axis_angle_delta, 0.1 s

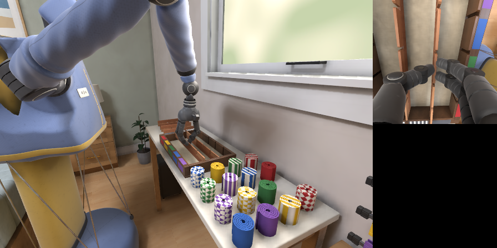R 627 -109 74, -8 0 -100, -96 -27 8, 0, tips 0 -11 175, 15 10 177, -15 10 177. Base. Camera 530 -930 434, 11 94 -31, 99 -12 -3

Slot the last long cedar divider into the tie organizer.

position: 0.0 0.1 -1.3; rotation: -1.00 -0.10 0.00 0.7; gripper: 0.0; thumb: 0.0 2.2 -1.1; index: 0.0 -1.7 -0.8; middle: 0.0 -1.7 -0.8
base: 0.0 0.0 0.0
